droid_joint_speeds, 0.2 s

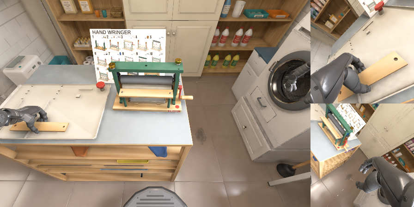R joints 95 98 -69 121 100 -76 5, 334 -397 1162, 0 0 -100, 94 34 0, 33, tips 15 23 125, 24 70 126, 6 71 126, -10 40 66, -21 39 60. L joints 76 83 -106 87 79 -24 12, 427 544 859, -2 5 -100, -100 0 2, 42, tips 13 -1 124, 21 -58 124, 5 -58 122, -9 -33 67, -20 -34 60. Torso joints 351. Base. Head 0 50. Camera 70 0 1438, 64 0 -77, 0 -100 0

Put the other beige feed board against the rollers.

[0.00, 0.01, 0.00, 0.00, 0.00, 0.00, -0.01, 0.65, 0.000, 0.000, 0.000, 0.000, 0.000, 0.000, 0.000, 0.000, 0.000, 0.000, 0.000, 0.000, 0.000, 0.000, 0.000, 0.26, 0.20, 0.30, 0.34, -0.07, -0.57, 0.04, 0.71, 0.000, 0.000, 0.000, 0.000, 0.000, 0.000, 0.000, 0.000, 0.000, 0.000, 0.000, 0.000, 0.000, 0.000, 0.000, 0.000, 0.000, 0.000, 0.00, 0.00, 0.00]
